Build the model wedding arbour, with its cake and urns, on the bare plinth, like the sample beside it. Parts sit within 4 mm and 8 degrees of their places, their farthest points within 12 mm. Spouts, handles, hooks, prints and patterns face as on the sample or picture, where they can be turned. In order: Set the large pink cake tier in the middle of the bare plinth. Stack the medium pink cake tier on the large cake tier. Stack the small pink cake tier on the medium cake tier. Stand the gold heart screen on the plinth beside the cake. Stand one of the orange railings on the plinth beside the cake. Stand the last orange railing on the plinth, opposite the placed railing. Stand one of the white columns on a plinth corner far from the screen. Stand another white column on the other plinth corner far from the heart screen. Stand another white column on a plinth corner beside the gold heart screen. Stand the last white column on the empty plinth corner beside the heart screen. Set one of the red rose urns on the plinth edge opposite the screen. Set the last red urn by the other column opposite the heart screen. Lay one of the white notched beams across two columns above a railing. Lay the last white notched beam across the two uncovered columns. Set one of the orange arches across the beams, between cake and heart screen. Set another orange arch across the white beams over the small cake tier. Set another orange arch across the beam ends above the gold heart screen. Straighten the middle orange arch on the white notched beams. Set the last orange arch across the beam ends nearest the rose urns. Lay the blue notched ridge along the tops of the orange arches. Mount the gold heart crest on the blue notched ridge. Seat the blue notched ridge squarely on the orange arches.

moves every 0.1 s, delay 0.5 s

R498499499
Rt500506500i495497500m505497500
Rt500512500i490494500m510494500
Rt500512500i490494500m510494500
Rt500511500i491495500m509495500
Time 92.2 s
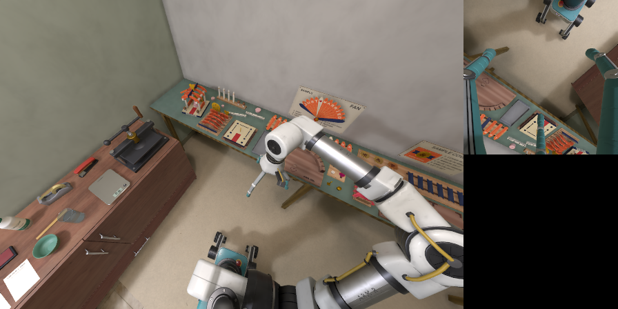C558 R536662313500600500405500532175t500404700i583548700m417548700e599591250 E519558

Rt500511500i490495500m510495500
Rt500511500i491495500m509495500
Rt500511500i491495500m509495500
Rt500511500i491494500m509494500
Rt500511500i491494500m509494500
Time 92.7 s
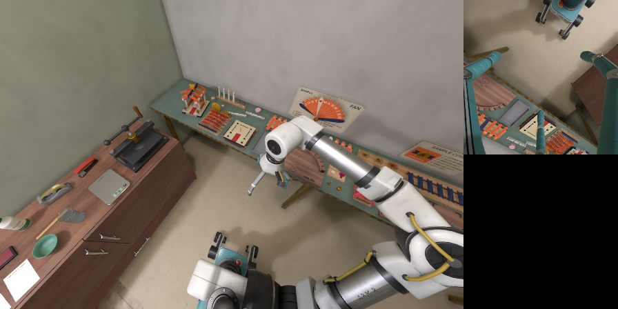C558 R535662313500600500405500532157t500415700i573542700m427542700e599591250 E519558

Rt500511500i490494500m510494500
Rt500511500i490495500m510495500
Rt500511500i490495500m510495500
Rt500512500i490494500m510494500
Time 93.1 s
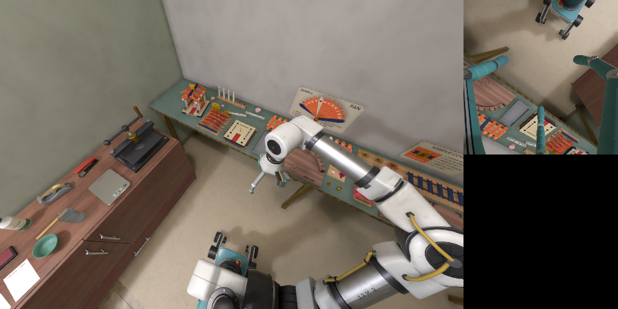C558 R535663313500600500405500532130t500430700i562536700m438536700e599591250 E519558

Rt500512500i490494500m510494500
Rt500512500i490494500m510494500
Rt500505500i496497500m504497500
Rt500504500i495497500m505497500
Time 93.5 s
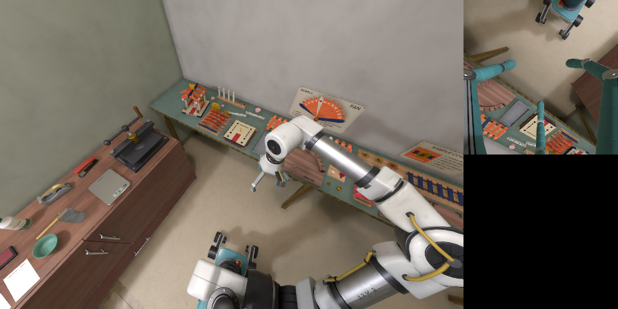C558 R535663313500600500405500532101t500444700i550529700m450529700e599591250 E519558

Rt500504499i495497499m505497499
Rt500513497i485492497m515492497
Rt500502499i497498499m503498499
Rt500496501i503502501m497502501
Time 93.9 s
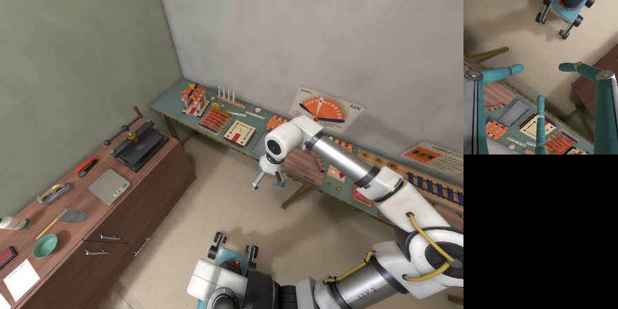C558 R535662313500600500405500532068t500462700i536521700m464521700e599591250 E519558

hold
hold
Rt500499500
hold
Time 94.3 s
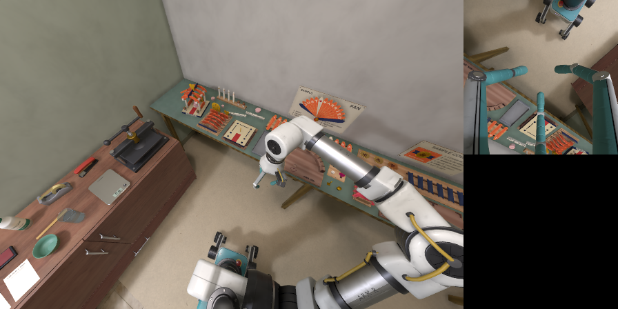C558 R535662313500600500405500532053t500468699i529516699m471516699e599591250 E519558

hold
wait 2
R498498499
hold
hold
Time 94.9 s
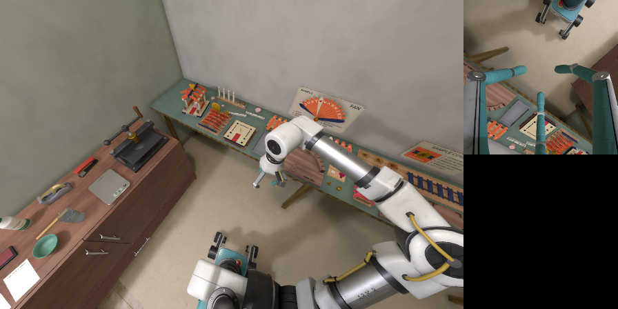C558 R535662313500600500405500532060t500464699i532518700m468518700e599591250 E519558

hold
R498499499
B504501504
B512504511
B520507519
B527510527
B534513534
B541515540
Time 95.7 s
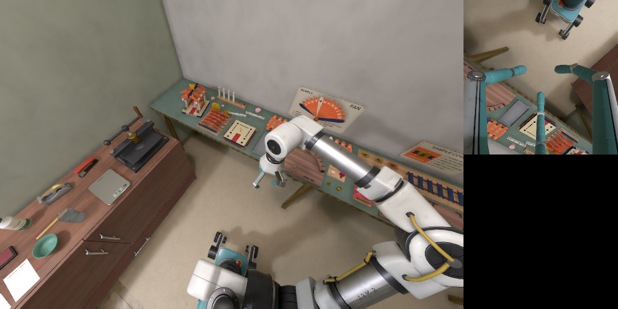C558 R535662313500600500405500532060t500464699i532518700m468518700e599591250 E519558

B547518546
B553520551
B557521556
B560523560
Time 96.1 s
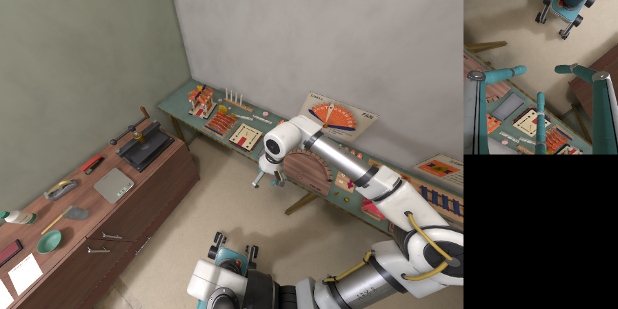C558 R534662313500600500405500532060t500464699i532518700m468518700e598591248 E519558

B562525562
B565526564
B566526566
B566526566
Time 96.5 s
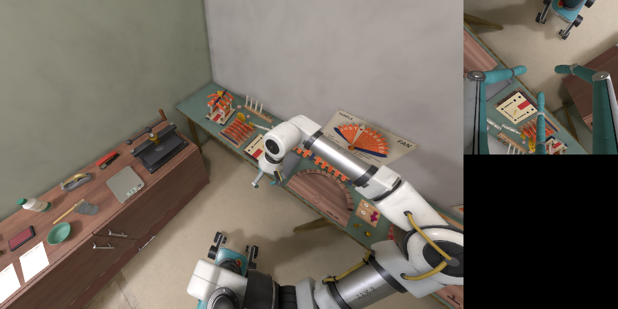C558 R534662313500600500405500532060t500464699i532518700m468518700e597591246 E519558

B565525565
B563525563
B561524560
B557522557
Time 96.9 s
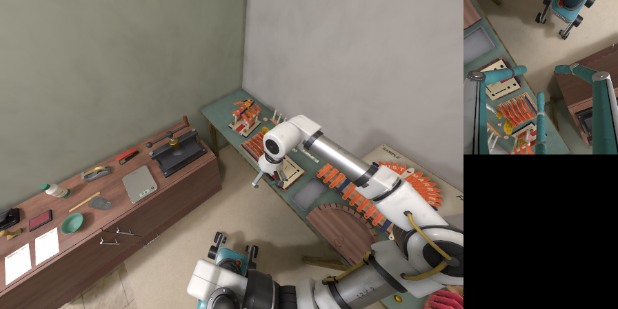C558 R534662313500600500405500532060t500464699i532518700m468518700e597591244 E519558

B553520553
B548518548
B543516542
B536513535
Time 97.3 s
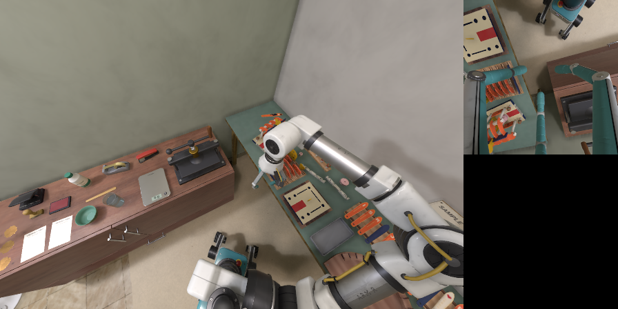C558 R534662313500600500405500532060t500464699i532518700m468518700e597590250 E519558

B529511528
B522508522
B514505514
B506502506
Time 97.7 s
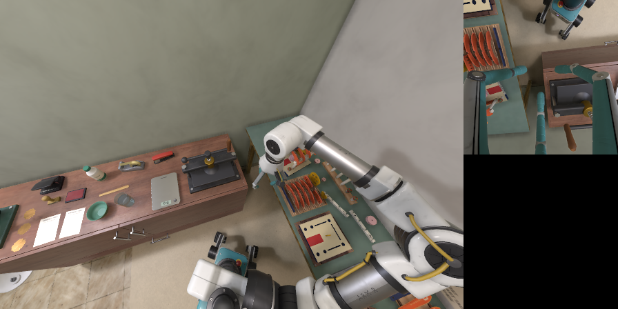C558 R535662312500600500405500532060t500464699i532518700m468518700e599591245 E519558

hold
hold
hold
hold
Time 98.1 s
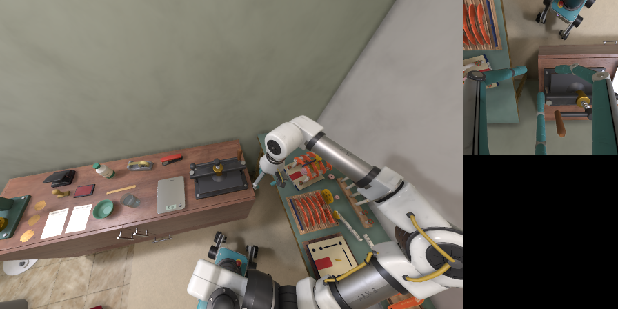C558 R536662312500600500405500532060t500464699i532518700m468518700e600591248 E519558

hold
hold
hold
hold
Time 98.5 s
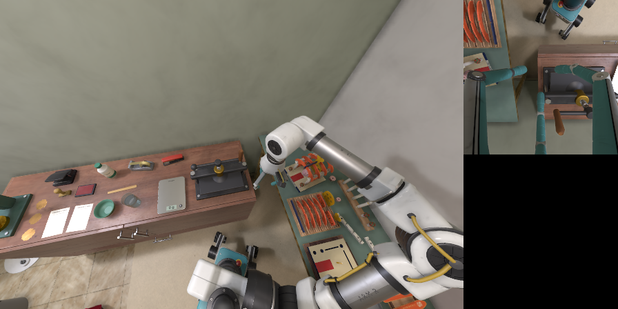C558 R536662312500600500405500532060t500464699i532518700m468518700e599591250 E519558

E496500
E479499
E451497
E419494
E389492
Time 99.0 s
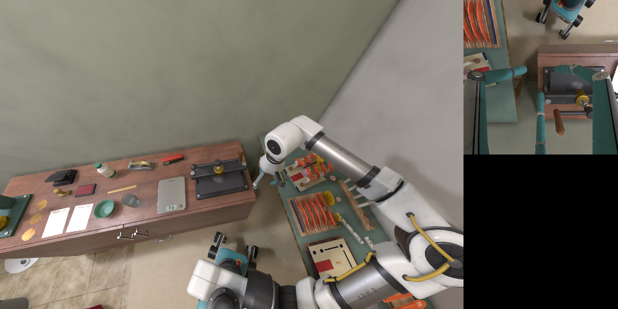C558 R535662313500600500405500532060t500464699i532518700m468518700e599591250 E519558

E365491
E350490
E345490
E350490
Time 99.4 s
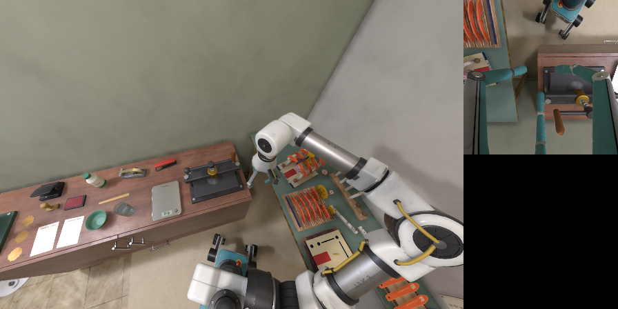C558 R521662317500600500401500516060t500464699i532518700m468518700e594591266 E509558

E366491
E390492
E422494
E455497
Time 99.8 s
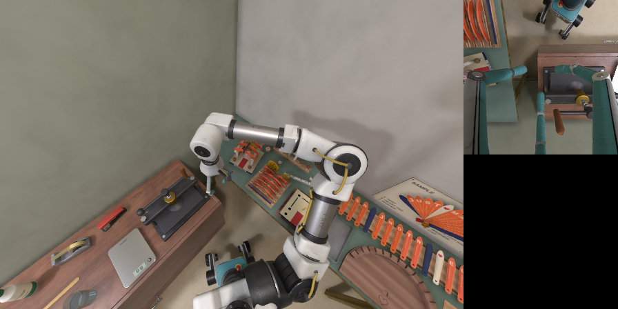C555 R469663312500600500410500456060t500464699i532518700m468518700e558592312 E474555

hold
hold
hold
hold
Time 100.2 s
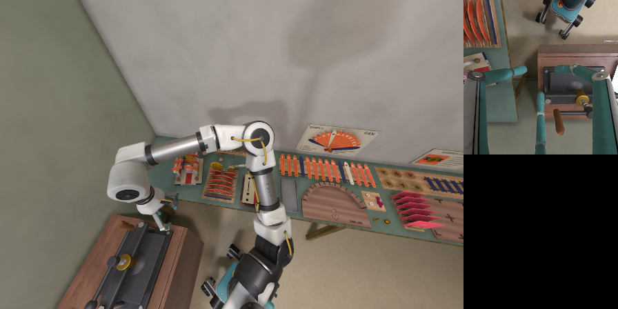C553 R435664288500600500440500420060t500464699i532518700m468518700e514592329 E447553

hold
hold
R505502505
R510505513500501500500
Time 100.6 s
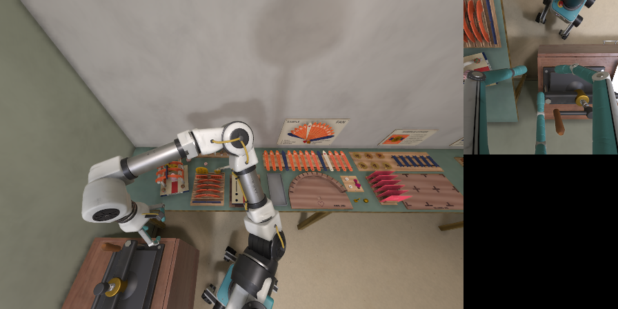C553 R429664280500600500450500414060t500464699i532518700m468518700e503592330 E441553

R519511526501503500500
R526515537501504500500
R532519546501505500500
R535521550501505500500e542529536
R536522553501505500500e543536537
R536523553502505500500e544538534
R536523553502505500500e546537529
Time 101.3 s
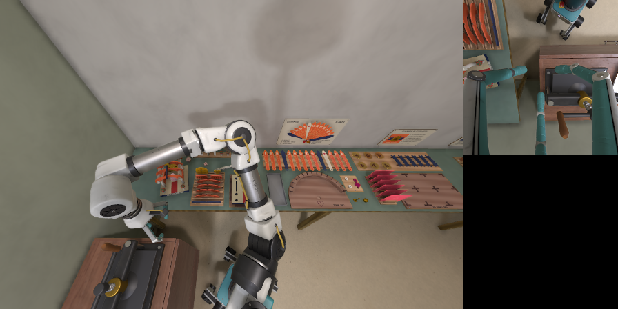C553 R432666284500600500449500414060t500464699i532518700m468518700e507594333 E441553

R537523553502506499500e546542527
R537523553502506499500e544547525
R537523553502506499500e547547521
R536523553502505500500
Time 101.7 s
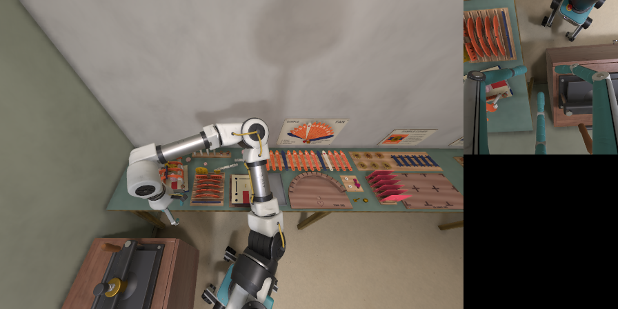C553 R442673301500600501444500417060t500464699i532518700m468518700e520603344 E441553

R537522552502505500500
R537522553502505500500
R536522553502505499500
R536523553502506500500
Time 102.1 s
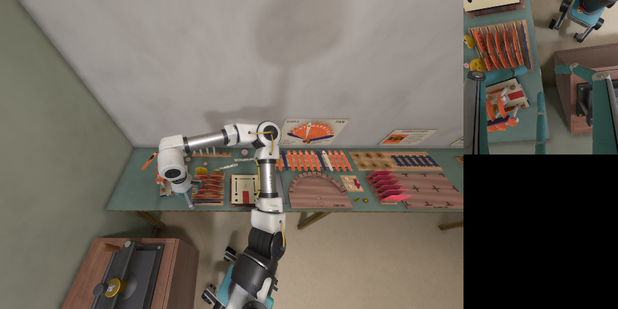C553 R456682322500600502438502422060t500464699i532518700m468518700e539620355 E441553

R537523553502506500500
R537523553502506500500
R537522554502505499500
R536522553502505499500
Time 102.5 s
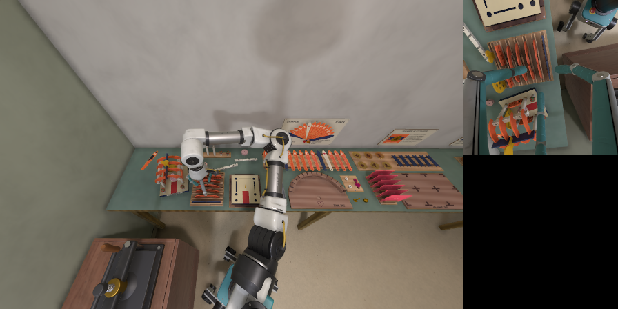C553 R466689338499600504434502425060t500464699i532518700m468518700e551631358 E441553

R536522553502505500500
R537522553502506500500
R538523553502506500500
R537523554502505500500
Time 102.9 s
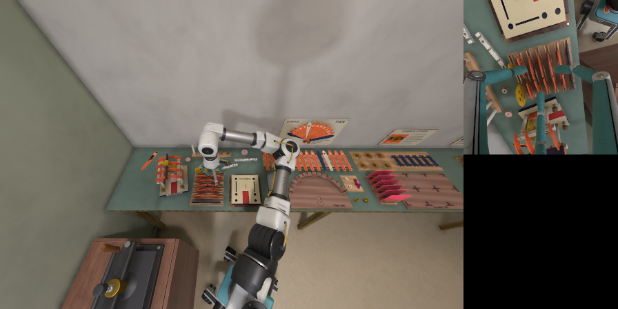C553 R478697357499600505429503430060t500464699i532518700m468518700e564646358 E441553

R537522554502505500500
R537522554502505500500
R537522553502506500500
R537523553502506500500
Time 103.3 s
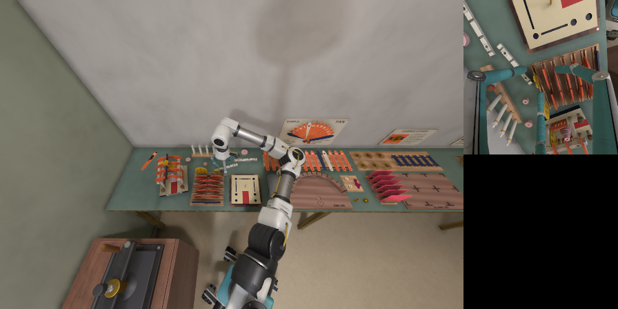C553 R490705375500600506425504434060t500464699i532518700m468518700e574658355 E441553

R536522553503506500500
R536523553503505500500
R535524552503505500500e498502500
R532525546502505500500
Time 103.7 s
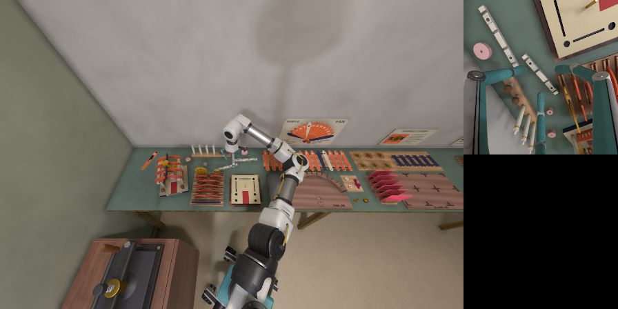C553 R502713394500600507421504439060t500464699i532518700m468518700e580665351 E441553

R527525538502504500500
R519522526502503500500
R512519515
R506512506501502500500
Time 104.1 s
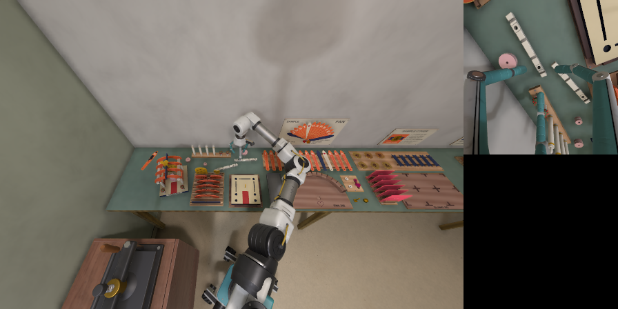C553 R514721413500600508417505444060t500464699i532518700m468518700e582667350 E441553

hold
hold
hold
hold
